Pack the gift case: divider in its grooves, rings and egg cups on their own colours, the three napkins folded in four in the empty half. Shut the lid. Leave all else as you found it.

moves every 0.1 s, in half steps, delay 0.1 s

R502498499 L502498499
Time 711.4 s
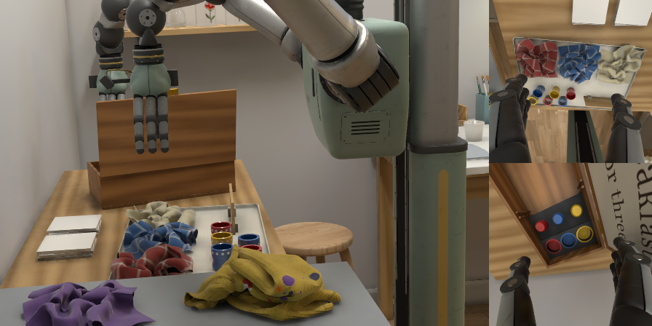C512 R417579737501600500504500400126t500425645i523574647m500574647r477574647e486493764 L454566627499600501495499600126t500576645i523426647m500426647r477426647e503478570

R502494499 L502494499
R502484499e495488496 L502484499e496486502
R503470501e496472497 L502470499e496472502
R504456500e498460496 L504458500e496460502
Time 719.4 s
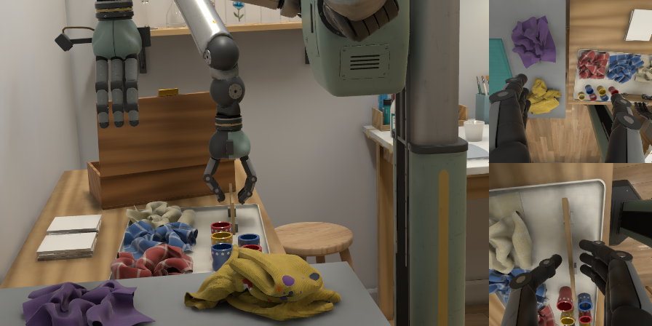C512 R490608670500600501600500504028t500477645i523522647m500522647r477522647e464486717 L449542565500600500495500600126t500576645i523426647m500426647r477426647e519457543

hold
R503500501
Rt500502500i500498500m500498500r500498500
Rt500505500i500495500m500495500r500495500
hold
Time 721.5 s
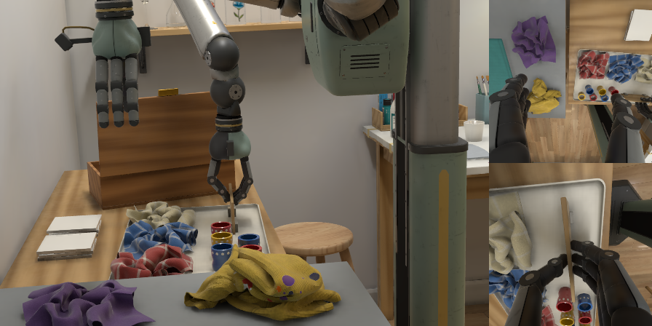C512 R490609669500600501600500504001t500490644i523508646m500508646r477508646e464486717 L449542565500600500495500600126t500576645i523426647m500426647r477426647e519457543

R501496502
R501492502
R502488504
R502482504
R501474502
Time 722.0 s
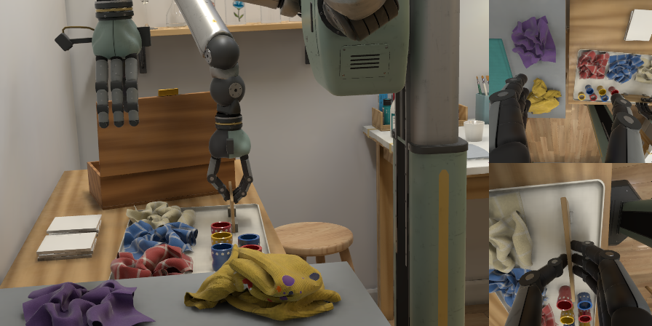C512 R490607670500600501600500504001t500490644i523508646m500508646r477508646e464485717 L449542565500600500495500600126t500576645i523426647m500426647r477426647e519457543

R501466502
R501452502
R500438504e515450524
R498422505e524434528
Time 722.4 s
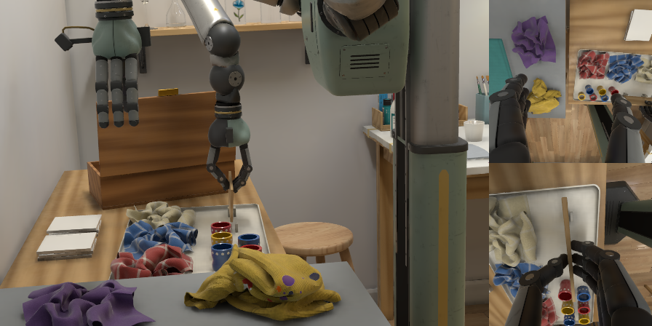C512 R490600670500600500600500504000t500490644i523508646m500508646r477508646e465479720 L449542565500600500495500600126t500576645i523426647m500426647r477426647e519457543

R498412505e529430537
R495406507e533432544
R490406512500498500500e535436549
R485408515500496500500e539442552
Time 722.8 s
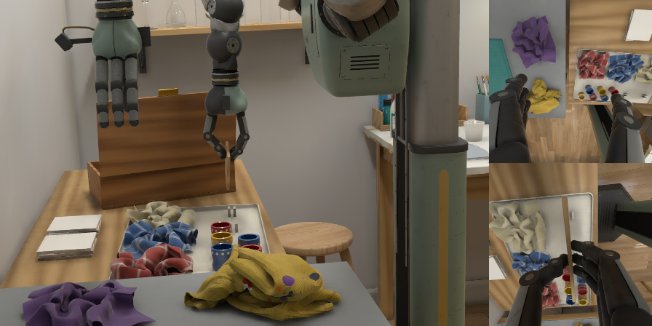C512 R489582671499600500600501504000t500490644i523508646m500508646r477508646e472464727 L449542565500600500495500600126t500576645i523426647m500426647r477426647e519457543

R481408519500496500500e543446559
R477412524500496500500e545454558
R473410526500494500500e546458557
R473410526501494497500e546464552
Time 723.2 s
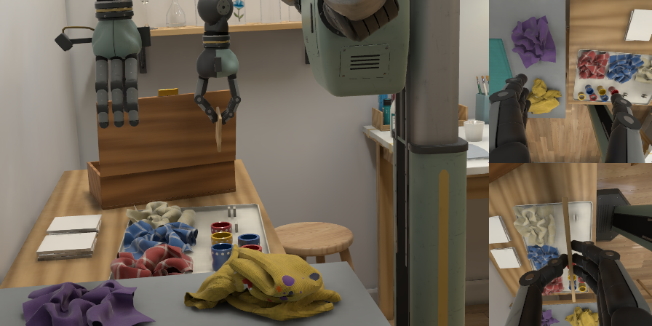C512 R484562674499600500600501507000t500490644i523508646m500508646r477508646e481452740 L449542565500600500495500600126t500576645i523426647m500426647r477426647e519457543

R473416526502494499500e546468543
R476422522500494500500e541472535
R481436519500496500500
R488456516
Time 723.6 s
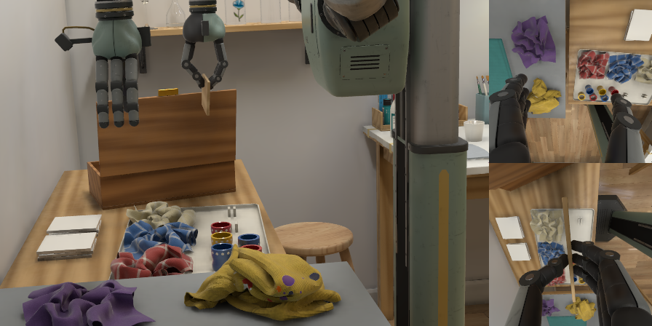C512 R478544679500600500599500512000t500490644i523508646m500508646r477508646e492445750 L449542565500600500495500600126t500576645i523426647m500426647r477426647e519457543

R492472511500498500500
R497486504
R501494502
hold
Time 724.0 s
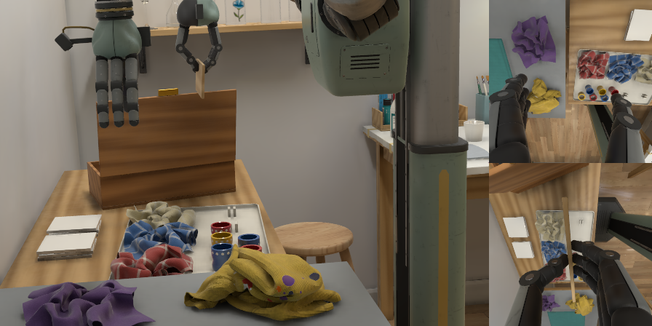C512 R476537681500600499599500513000t500490644i523508646m500508646r477508646e495443753 L449542565500600500495500600126t500576645i523426647m500426647r477426647e519457543

Rt500519491i500489495m500489495r500489495
hold
hold
R502500504
hold
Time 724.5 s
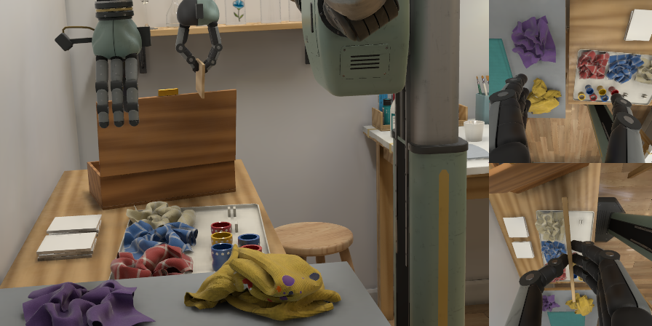C512 R476537681500600500599500513000t500490644i523508646m500508646r477508646e495443753 L449542565500600500495500600126t500576645i523426647m500426647r477426647e519457543

hold
hold
R500498513
R498496526500498500500
R495494546502496499500
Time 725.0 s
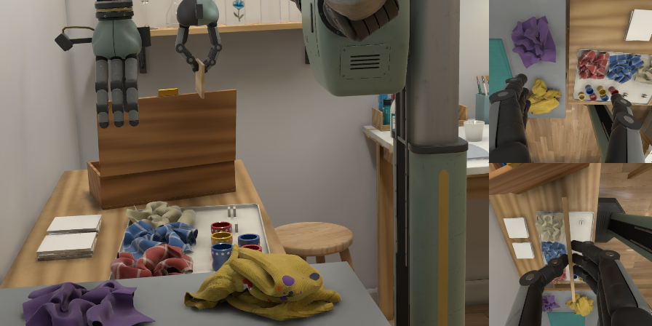C512 R475537683500600500599500514000t500490644i523508646m500508646r477508646e495443754 L449542565500600500495500600126t500576645i523426647m500426647r477426647e519457543

R491492564502496499500 L502498504
R487490582502494499500e532510560
R486490592501492497500e539512563
R486488596501492497500e540516562
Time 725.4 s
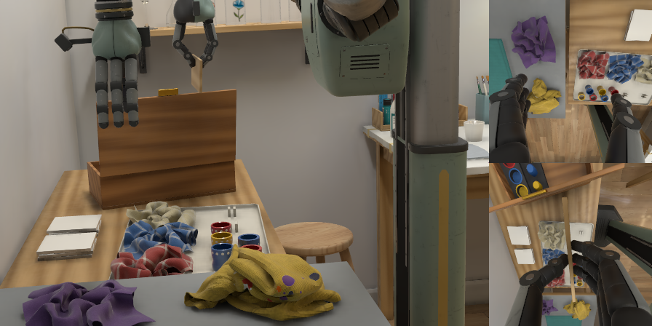C512 R473535697501600500598499518000t500490644i523508646m500508646r477508646e500445764 L449542565500600500495500600126t500576645i523426647m500426647r477426647e519457543

R485488599502492499500e538518559
R482488598502492499500e536520554
R479490595502492499500e532518542
R473492594504492498500
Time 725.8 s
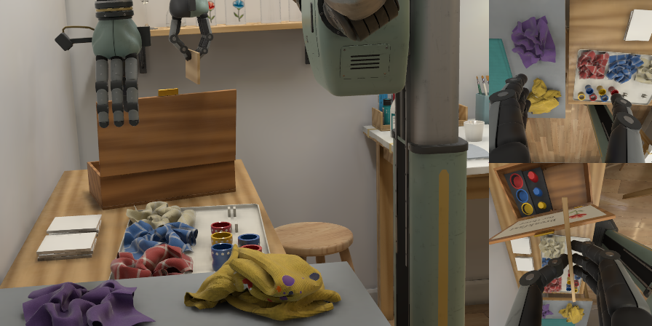C512 R469533718503600500597497524000t500490644i523508646m500508646r477508646e509449778 L449542565500600500495500600126t500576645i523426647m500426647r477426647e519457543

R467494590504492498500
R460496587504492498500
R457498584504492498500e504504507
R454500584502492499500e502498499
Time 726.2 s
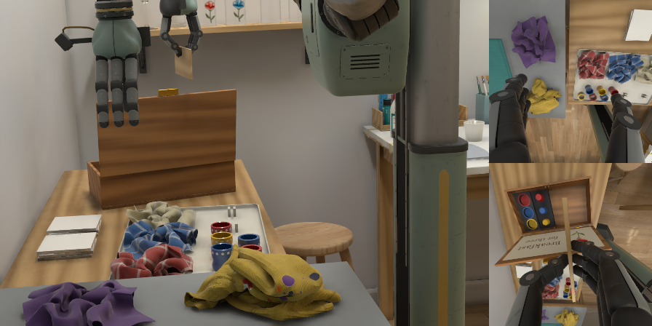C512 R461533738505600501595495530000t500490644i523508646m500508646r477508646e514454785 L449542565500600500495500600126t500576645i523426647m500426647r477426647e519457543

R456506574502494499500e494496492
R455520556504494498500
R457534534
R459554508503498501500
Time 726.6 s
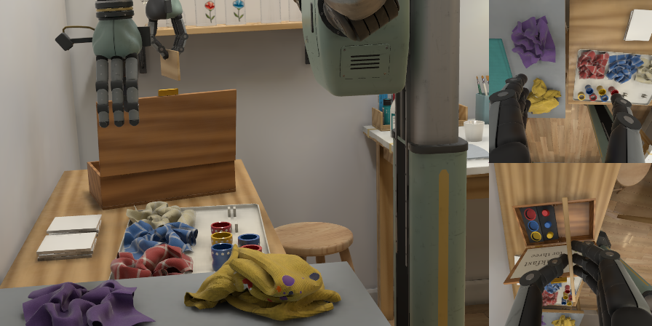C512 R451536752507600502594493535000t500490644i523508646m500508646r477508646e513454784 L449542565500600500495500600126t500576645i523426647m500426647r477426647e519457543

R463568490
R468574483
R475572484
R487568489e469524494
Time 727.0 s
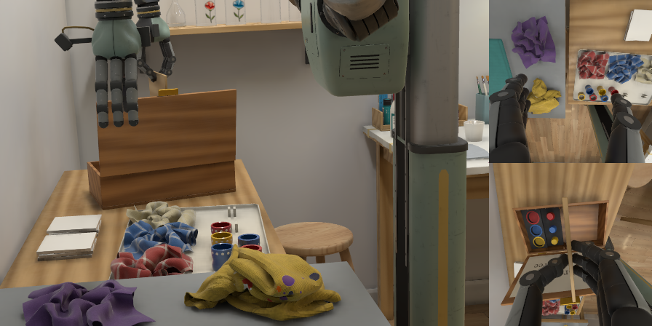C512 R443551750507600503593492535000t500490644i523508646m500508646r477508646e503459782 L449542565500600500495500600126t500576645i523426647m500426647r477426647e519457543

R497564495e475534504
R501564497e477546512
R501566502e479546511
R501564502e479548511
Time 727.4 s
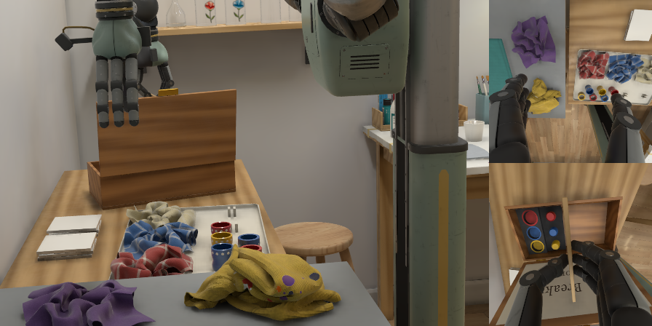C512 R442566749507600503593493535000t500490644i523508646m500508646r477508646e498466783 L449542565500600500495500600126t500576645i523426647m500426647r477426647e519457543

R502560499e481548510
R503556501e485544510
R503546501e485542506
R502532499
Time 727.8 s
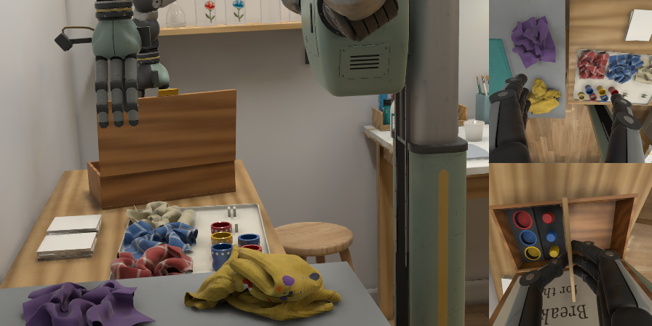C512 R442579749507600503593493535000t500490644i523508646m500508646r477508646e494476785 L449542565500600500495500600126t500576645i523426647m500426647r477426647e519457543

R502518499
R502506499
hold
hold
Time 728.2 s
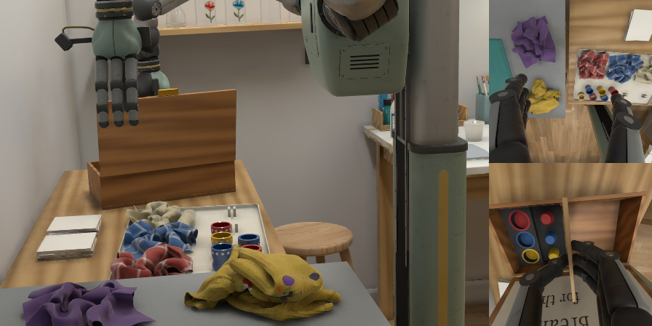C512 R442583749506600503593493535000t500490644i523508646m500508646r477508646e493480786 L449542565500600500495500600126t500576645i523426647m500426647r477426647e519457543

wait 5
R502500499
R502502499
R502504499
R501508502
R501512502
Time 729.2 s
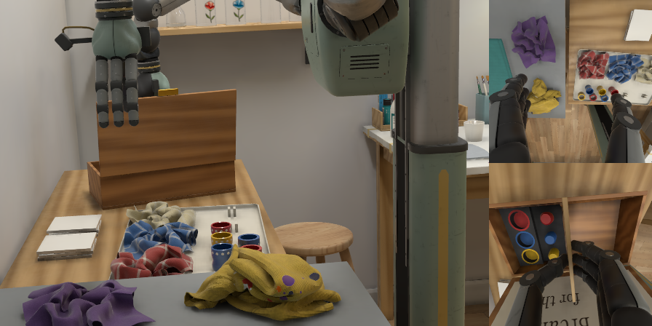C512 R442583749506600503593493535000t500490644i523508646m500508646r477508646e492480786 L449542565500600500495500600126t500576645i523426647m500426647r477426647e519457543

R500512500
R500512500
R501510502e493516499
R501506502e498518505
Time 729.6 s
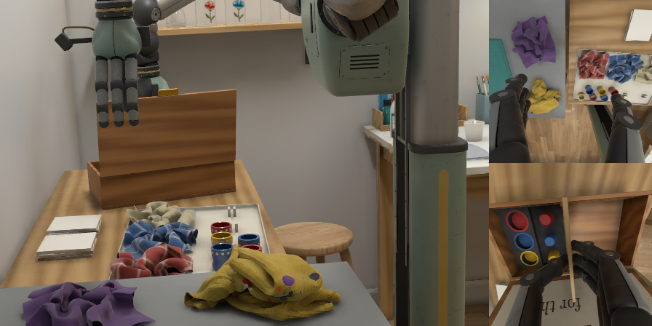C512 R441586749506600503593493535000t500490644i523508646m500508646r477508646e492482785 L449542565500600500495500600126t500576645i523426647m500426647r477426647e519457543

R501502502e497516504
hold
hold
hold
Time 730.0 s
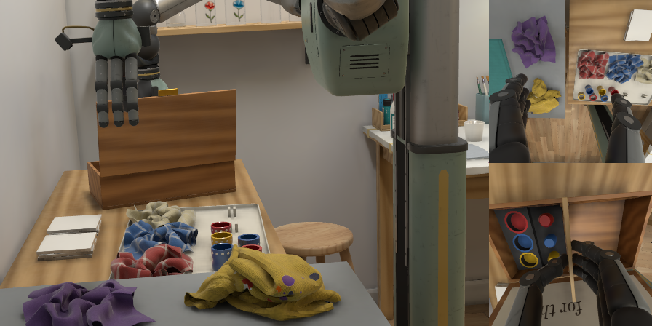C512 R441587749506600503593493535000t500490644i523508646m500508646r477508646e492485787 L449542565500600500495500600126t500576645i523426647m500426647r477426647e519457543

R502500499
R502502499
R503504501
R503506501
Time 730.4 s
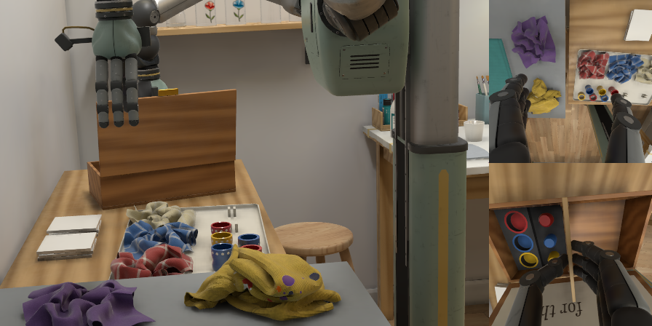C512 R441588749506600503593493535000t500490644i523508646m500508646r477508646e491485786 L449542565500600500495500600126t500576645i523426647m500426647r477426647e519457543

R503506501
R502508499
R500508500
R500510500
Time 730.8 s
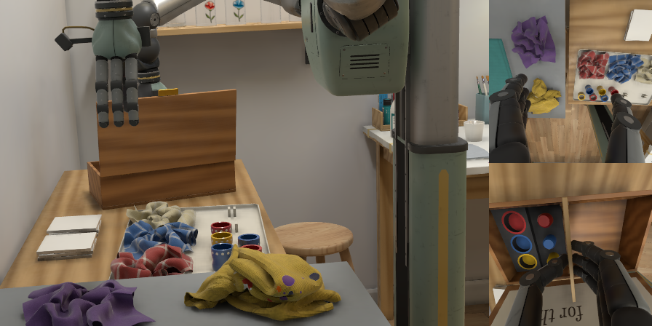C512 R441590749506600503593493535000t500490644i523508646m500508646r477508646e491486786 L449542565500600500495500600126t500576645i523426647m500426647r477426647e519457543

R502510499
R503508501
R503508501t500518491r500488494
R503510501
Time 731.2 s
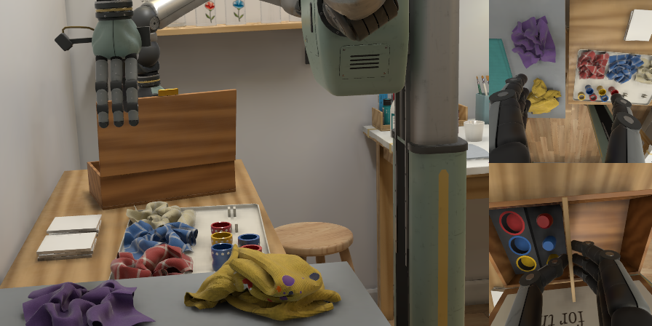C512 R441592749506600503593493535000t500490644i523508646m500508646r477508646e490487786 L449542565500600500495500600126t500576645i523426647m500426647r477426647e519457543

R502508499
R502506499
hold
R503502501
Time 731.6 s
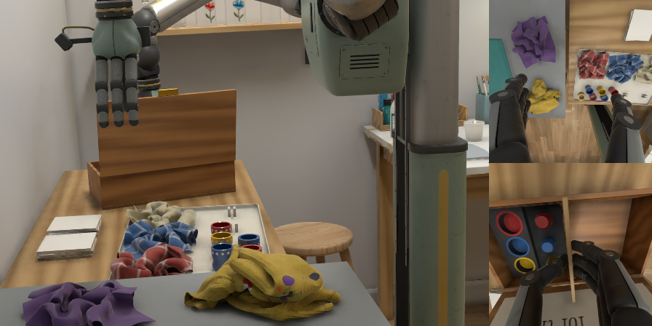C512 R441594749506600503593493535000t500490644i523508646m500508646r477508646e490488786 L449542565500600500495500600126t500576645i523426647m500426647r477426647e519457543

hold
hold
R500498500
hold
hold
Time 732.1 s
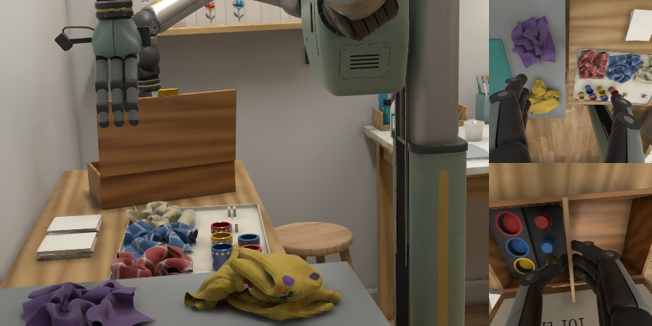C512 R441595749506600503593493535000t500490644i523508646m500508646r477508646e490488786 L449542565500600500495500600126t500576645i523426647m500426647r477426647e519457543

R503500501
R503504501
R502508499
R502514499
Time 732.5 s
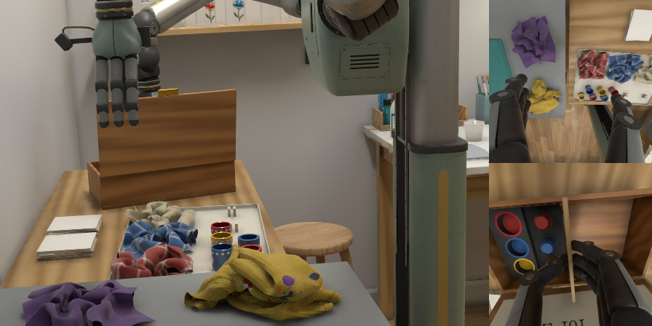C512 R441595749506600503593493535000t500490644i523508646m500508646r477508646e490488786 L449542565500600500495500600126t500576645i523426647m500426647r477426647e519457543

R502518499e496520502
R503520501e497524504
R503520501e496518500
R500520500
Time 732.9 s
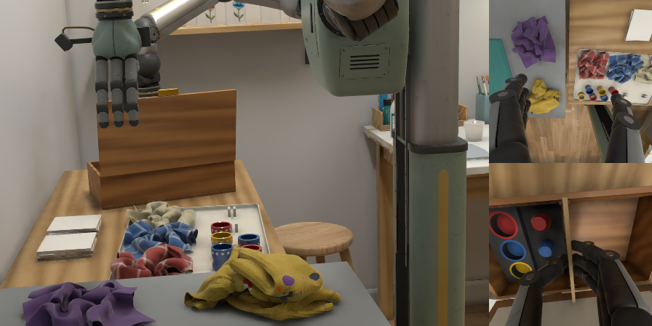C512 R441600749506600502593493535000t500490644i523508646m500508646r477508646e489492786 L449542565500600500495500600126t500576645i523426647m500426647r477426647e519457543

R500520500
R502520499
R502516499
R502514499
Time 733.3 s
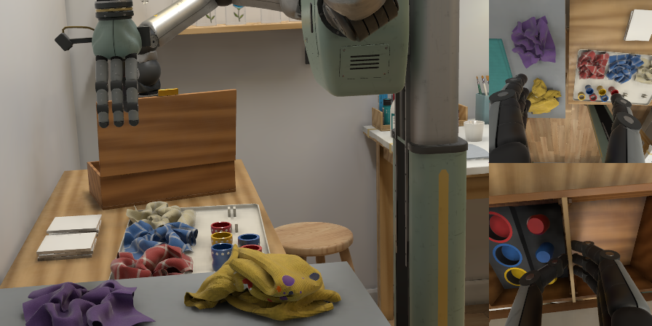C512 R441604749506600503593493535000t500490644i523508646m500508646r477508646e488494785 L449542565500600500495500600126t500576645i523426647m500426647r477426647e519457543

R502512499
R501510502
R501506502
R502504499e497512499
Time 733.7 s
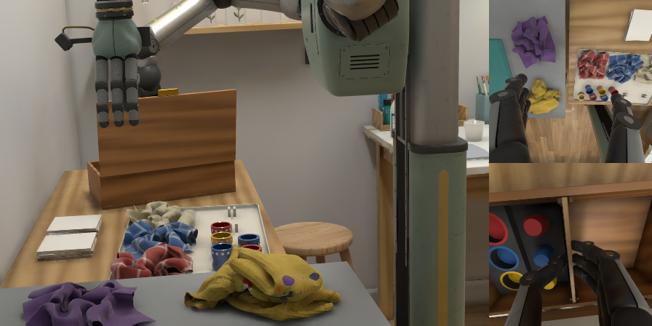C512 R441607749506600503593493535000t500490644i523508646m500508646r477508646e487496785 L449542565500600500495500600126t500576645i523426647m500426647r477426647e519457543

R502502499e498514501
Re502514504
R500500500
R502500499
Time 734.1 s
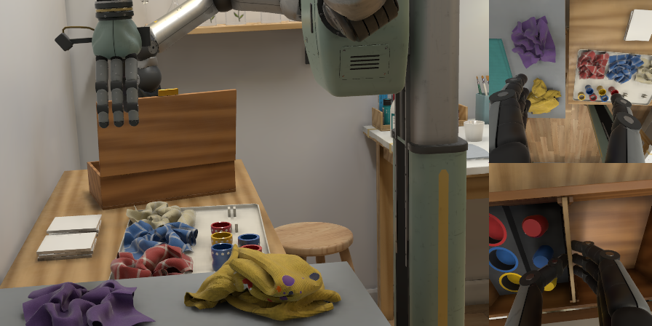C512 R441608749506600502593493535000t500490644i523508646m500508646r477508646e488498786 L449542565500600500495500600126t500576645i523426647m500426647r477426647e519457543

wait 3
R502500499
hold
R501502502
hold
R502502499
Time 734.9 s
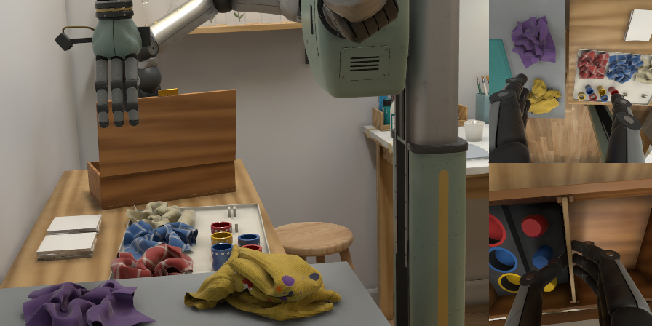C512 R441608749506600502593493535000t500490644i523508646m500508646r477508646e487499786 L449542565500600500495500600126t500576645i523426647m500426647r477426647e519458543

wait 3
Rt500509496i500494498m500494498r500494498
Rt500499500i500499500m500499500r500499500
Ri500501500m500501500r500501500
Rt500499500
Ri500501500m500501500r500501500
Rt500499500i500501500m500501500
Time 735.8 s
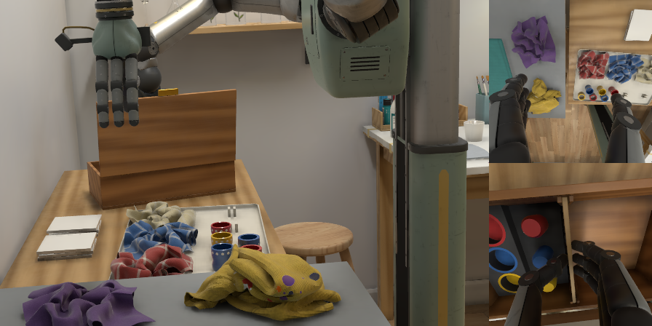C512 R441609749506600503593493535004t500488645i523510647m500510647r477510647e487499786 L449542565500600500495500600126t500576645i523426647m500426647r477426647e519458543

R503498501t500495500i500505500m500505500r500505500
Rt500491500i500509499m500509499r500509499
Rt500492500i500507500m500507500r500508500
Rt500496500r500505500
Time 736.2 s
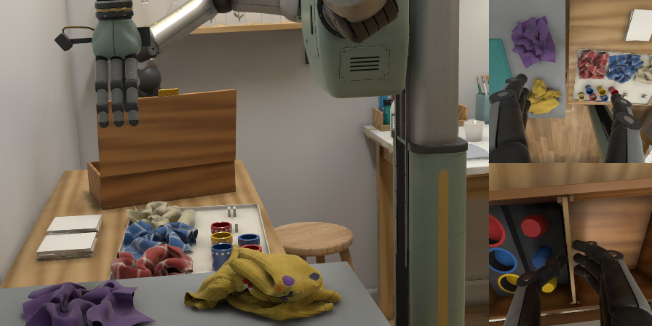C512 R441609749506600503593493535011t500485645i523514647m500514647r477514646e487499786 L449542565500600500495500600126t500576645i523426647m500426647r477426647e519458543

Rr500501500
hold
hold
R503496501
hold
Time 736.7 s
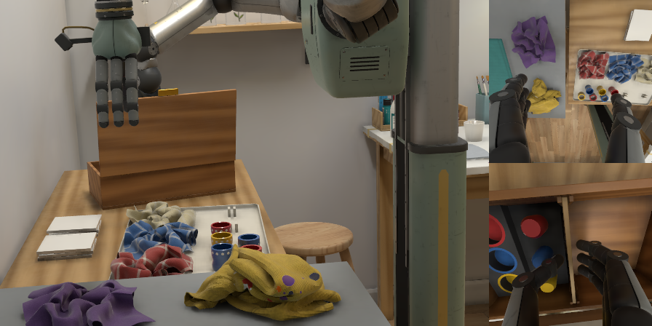C512 R441609749506600503593493535020t500480645i523518647m500518647r477518646e487499786 L449542565500600500495500600126t500576645i523426647m500426647r477426647e519458543

R502496499
hold
hold
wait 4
R501492502t500498500i500502500m500502500r500502500
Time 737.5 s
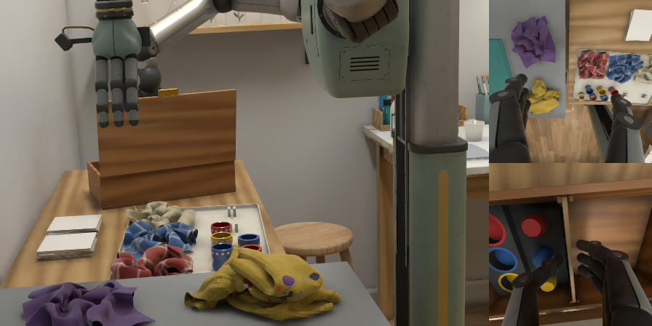C512 R441608749506600503593493535020t500480645i523518647m500518647r477518646e488499786 L449542565500600500495500600126t500576645i523426647m500426647r477426647e519458543

R501484502
R503472501
R504460500
R507444501498496501500
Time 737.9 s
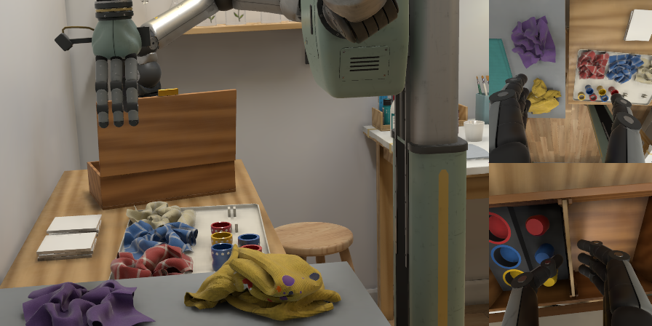C512 R441604749506600503593493535023t500479645i523520647m500520647r477520646e488498786 L449542565500600500495500600126t500576645i523426647m500426647r477426647e519458543

R511430503499494503500
R516416505499492503500
R520410507497492504500e534460521
R522406507498490505500e537450519
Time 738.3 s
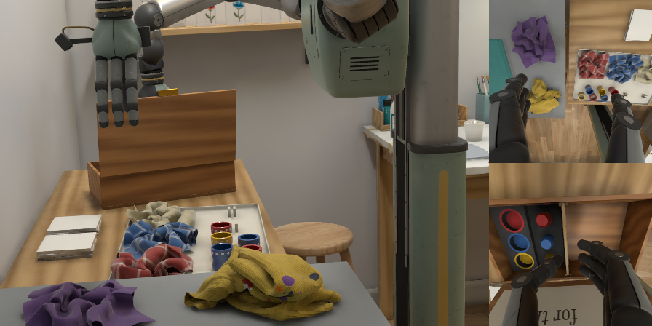C512 R443588750504600502592496539023t500479645i523520647m500520647r477520646e494492790 L449542565500600500495500600126t500576645i523426647m500426647r477426647e519458543

R526402506498488505500e541448517
R534406504499486503500e544450515
R538406502498484501500e543448509
R542408502500484500500e542450507
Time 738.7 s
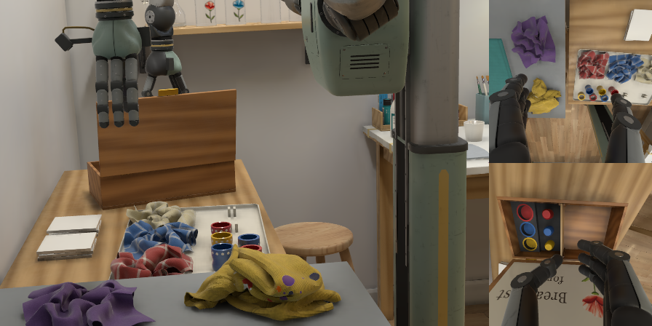C512 R449568751500600500588500548023t500479645i523520647m500520647r477520646e504482795 L449542565500600500495500600126t500576645i523426647m500426647r477426647e519457543

R546412500500484500500e542452502
R543422500500484500500e539450497
R538434500501486497500e535450493
R527452499501492497500e525460491
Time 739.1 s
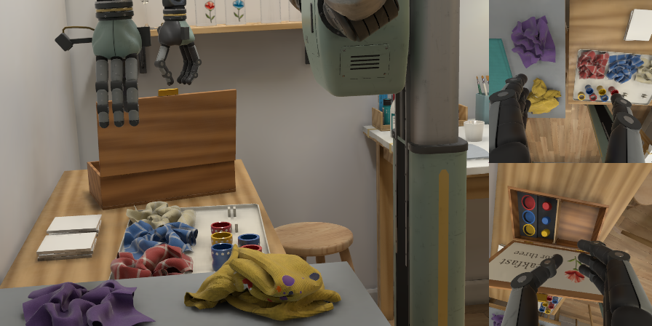C512 R458550751499600500581501558023t500479645i523520647m500520647r477520646e515471797 L449542565500600500495500600126t500576645i523426647m500426647r477426647e519457543

R518472499499496498500e514474492
R509486500
R503496501500498500500
hold
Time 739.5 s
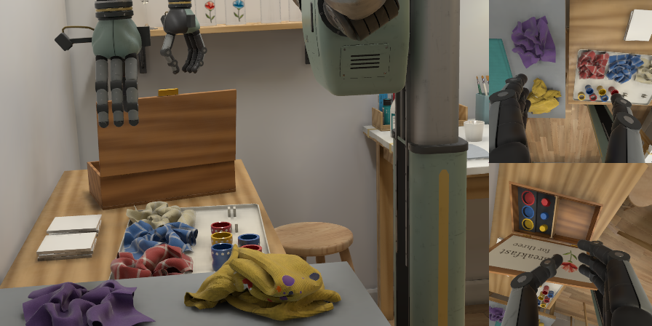C512 R461544751500600500579500561023t500479645i523520647m500520647r477520646e519466796 L449542565500600500495500600126t500576645i523426647m500426647r477426647e519457543

R502498499
hold
hold
Rt500497501i500505501m500503501r500504502
Rt500484505i500519503m500516504r500521504
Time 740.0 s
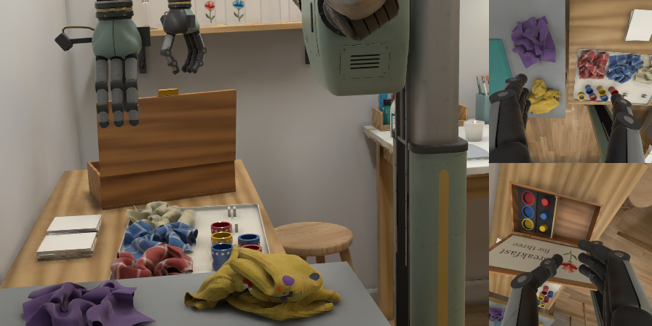C512 R460544751500600500579500561023t500479645i523520647m500520647r477520646e519465796 L449542565500600500495500600126t500576645i523426647m500426647r477426647e519457543

Rt500468505i500547502m500535504r500547502
Rt500455501i500565490m500545500r500565490
Rt500458497i500558484m500540496r500557484
Rt500471495
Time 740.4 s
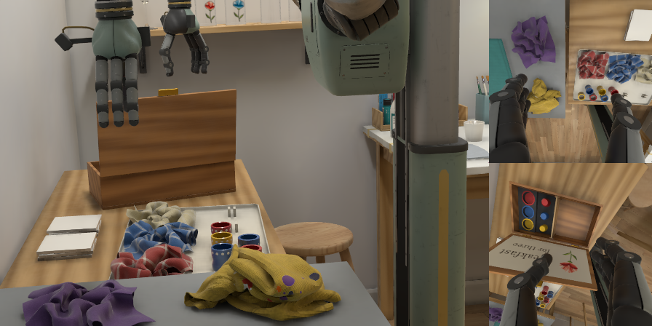C512 R460544751500600500579500561078t500454650i523561650m500550652r477561650e519465796 L449542565500600500495500600126t500576645i523426647m500426647r477426647e519457543

Rt500483495i500516490r500515491
Rt500493497i500511491r500508494
hold
Rr500504496 B498504505
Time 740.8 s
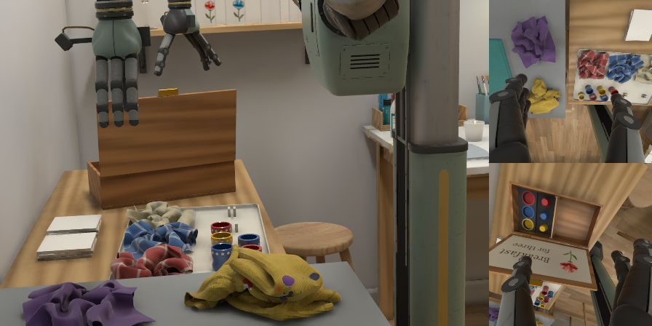C512 R460544751500600500579500561126t500426646i523597634m500574647r477596635e519465796 L449542565500600500495500600126t500576645i523426647m500426647r477426647e519457543

Rr500504496 B492515518
B484528534
Rr500502498 B478538546
B477540548
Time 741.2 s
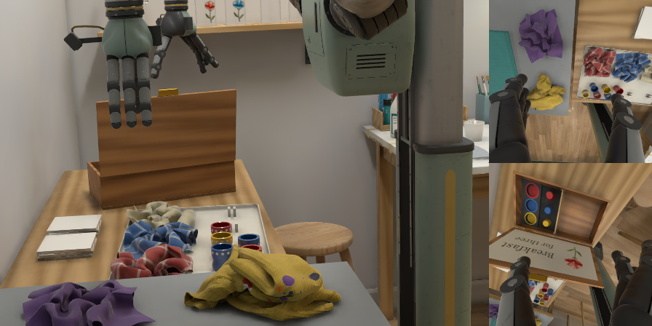C512 R459546741500600499576501565126t500425645i523602629m500574647r477598633e516466787 L457542555501600499490501600126t500576645i523426647m500426647r477426647e530457534

B481535542
B488523527
hold
hold
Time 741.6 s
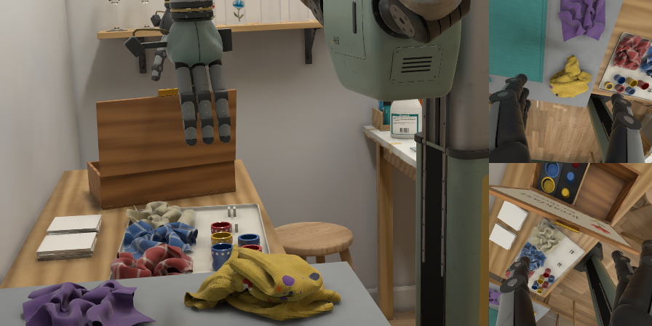C512 R462543709499600501567500574126t500424645i523602629m500574647r477596635e511465765 L483543524499600501478499598126t500576645i523426647m500426647r477426647e555457516

R494506514
hold
hold
hold
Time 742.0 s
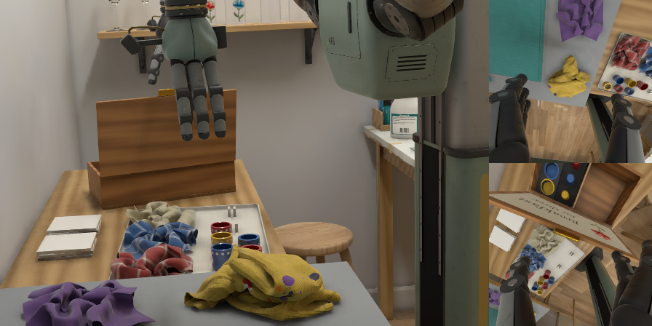C512 R460545714500600499567500574126t500424645i523602629m500574647r477596635e511466766 L480542528500600500478500598126t500576645i523426647m500426647r477426647e554457517

hold
hold
hold
hold
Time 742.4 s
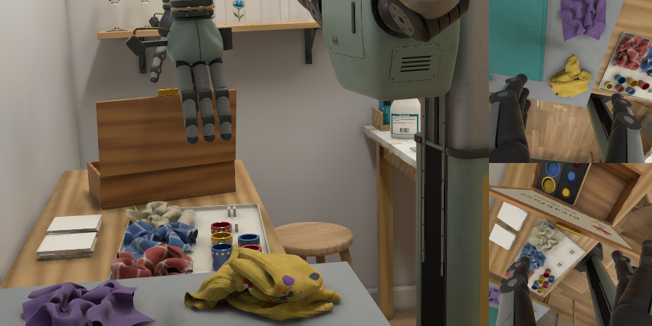C512 R461544711500600500567500574126t500424645i523602629m500574647r477596635e511466766 L482542526500600500478500598126t500576645i523426647m500426647r477426647e555457516

R508500489500498500500t500503500m500497500r500507494
R513500473500496500500t500506500m500494500
R516504453500494500500t500509500m500491500
R520506435500490500500t500510499m500490499
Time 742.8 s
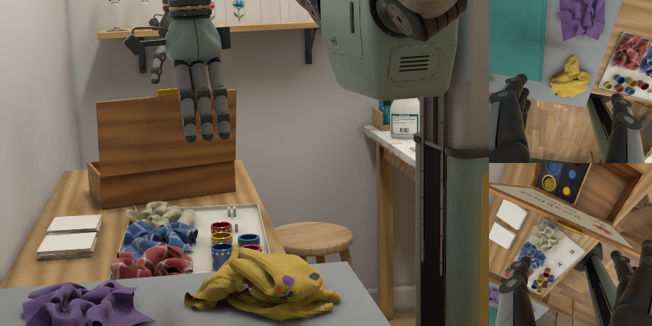C512 R462545709500600500566500575126t500427645i523602629m500571647r477599632e510465765 L482542527500600500478500598126t500576645i523426647m500426647r477426647e555457517

R525508419500486500500t500510499m500490499r500502498
R530510407500486500500t500508500m500490500e463466443
R531512402500486500500t500507500m500490500e461464435
R531512402498486501500t500506500m500489500e460470430
